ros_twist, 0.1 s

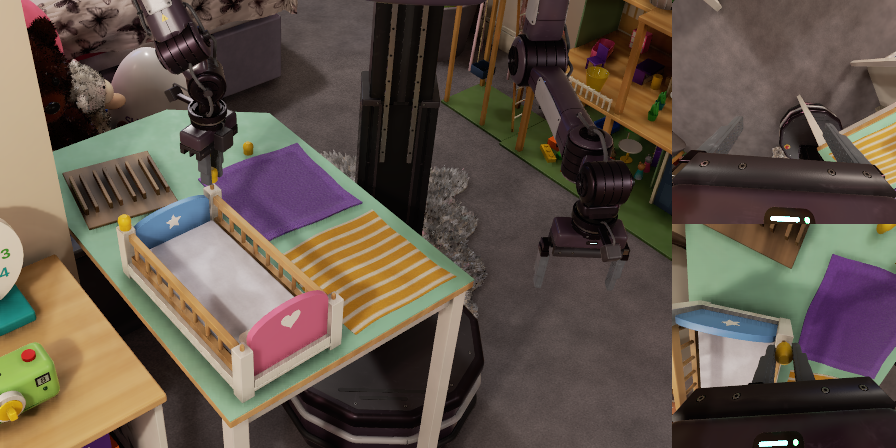R 171 -371 891, 0 0 -100, -84 54 0, 21. L 449 264 909, 0 -1 -100, 0 -100 1, 110. Base. Camera 1531 -169 1964, -75 2 -66, 0 100 4

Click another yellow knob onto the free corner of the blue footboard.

right_twist: {linear: {x: -0.001, y: -0.002, z: -0.033}, angular: {x: 0.00, y: 0.00, z: 0.00}}
right_gripper: {position: 0.000}
left_twist: {linear: {x: 0.000, y: 0.000, z: 0.000}, angular: {x: 0.00, y: 0.00, z: 0.00}}
left_gripper: {position: 0.110}
cmd_vel: {linear: {x: 0.000, y: 0.000}, angular: {z: 0.00}}
